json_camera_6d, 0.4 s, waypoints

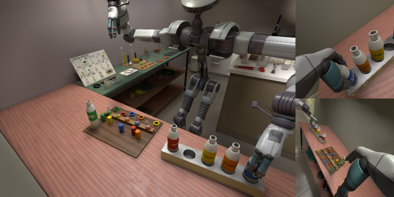R -222 -459 1080, 4 85 52, -11 52 -85, 119, tips 21 -14 152, 30 130 154, 6 130 155. L 420 253 588, 4 85 52, 63 -42 65, 45, tips 22 -26 153, 33 -91 155, 9 -91 154. Base. Camera 677, -4 -85 -52
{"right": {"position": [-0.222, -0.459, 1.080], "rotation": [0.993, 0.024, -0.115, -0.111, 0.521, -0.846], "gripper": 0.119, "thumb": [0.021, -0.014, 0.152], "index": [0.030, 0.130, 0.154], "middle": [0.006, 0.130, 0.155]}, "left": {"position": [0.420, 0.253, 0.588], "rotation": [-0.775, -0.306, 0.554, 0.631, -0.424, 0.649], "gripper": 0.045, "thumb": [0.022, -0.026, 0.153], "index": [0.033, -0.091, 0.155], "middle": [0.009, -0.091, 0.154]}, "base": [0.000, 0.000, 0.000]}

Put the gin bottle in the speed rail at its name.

{"right": {"position": [-0.222, -0.459, 1.080], "rotation": [0.993, 0.024, -0.115, -0.111, 0.521, -0.846], "gripper": 0.119, "thumb": [0.021, -0.014, 0.152], "index": [0.030, 0.130, 0.154], "middle": [0.006, 0.130, 0.155]}, "left": {"position": [0.420, 0.253, 0.589], "rotation": [-0.775, -0.306, 0.554, 0.631, -0.425, 0.649], "gripper": 0.051, "thumb": [0.022, -0.022, 0.153], "index": [0.034, -0.095, 0.155], "middle": [0.009, -0.095, 0.155]}, "base": [0.000, 0.000, 0.000]}
